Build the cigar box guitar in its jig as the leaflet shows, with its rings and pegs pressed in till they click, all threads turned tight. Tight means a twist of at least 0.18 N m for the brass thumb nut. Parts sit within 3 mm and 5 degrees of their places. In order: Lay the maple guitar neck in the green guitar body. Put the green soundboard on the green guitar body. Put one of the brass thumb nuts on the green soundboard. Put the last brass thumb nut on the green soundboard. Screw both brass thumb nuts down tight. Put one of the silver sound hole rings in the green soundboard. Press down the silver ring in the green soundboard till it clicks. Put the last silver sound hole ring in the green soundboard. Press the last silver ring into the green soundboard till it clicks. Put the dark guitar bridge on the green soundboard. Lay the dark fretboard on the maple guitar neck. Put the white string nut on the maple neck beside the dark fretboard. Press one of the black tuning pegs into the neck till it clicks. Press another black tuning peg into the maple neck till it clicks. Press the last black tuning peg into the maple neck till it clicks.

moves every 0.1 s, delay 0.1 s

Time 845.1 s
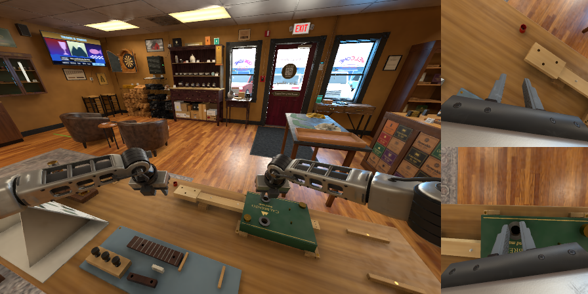C526 R546614365502593538600501493022e585547288 L441603359499591542600500503034e388549288

R501527495
R501529495
R501502502499500500500
R501502501498500500500
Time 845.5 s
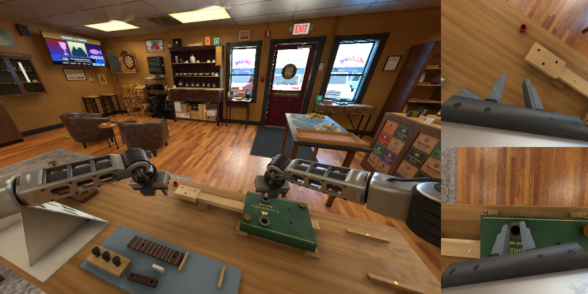C526 R546614366503593538600500493022e585547288 L441603359499591542600500503034e388549288

hold
hold
L500500500
hold
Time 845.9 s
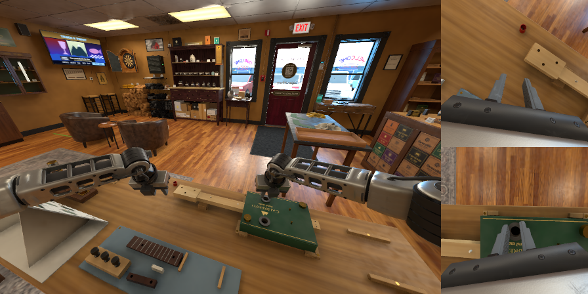C526 R546614365503593537600500493022e585547287 L441603358499591542600500503034e388549287

R499500498499500500500
R499488495
R496475491499499500500
R486471485500494500500
